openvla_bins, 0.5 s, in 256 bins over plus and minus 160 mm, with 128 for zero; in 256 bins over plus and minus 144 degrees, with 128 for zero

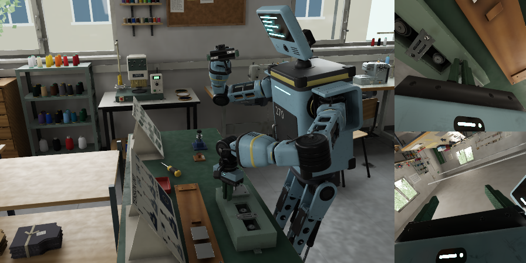R 111 -324 1426, -4 28 -96, 99 -12 -8, 110. L 116 250 1276, 1 93 36, -70 -24 67, 8. Base. Camera 1619, -2 -94 -34

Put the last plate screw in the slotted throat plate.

128 128 128 128 128 128 254 188 140 86 128 144 134 0 128 128 128
